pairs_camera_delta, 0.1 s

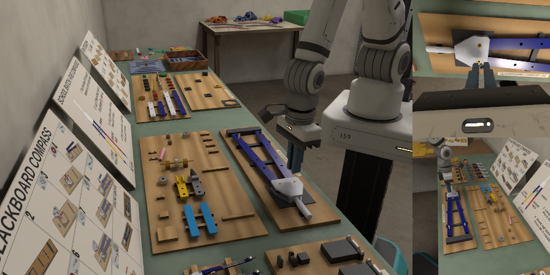R 213 69 847, 1 90 44, -36 -41 84, 9. Base. Camera 511, -1 -90 -44

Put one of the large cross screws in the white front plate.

position x=+5 y=+12 z=+1 rotation rx=+0.0 ry=-0.7 rz=-0.3 grip=-9 | base forward=+0 left=+0 turn_left=+0.0
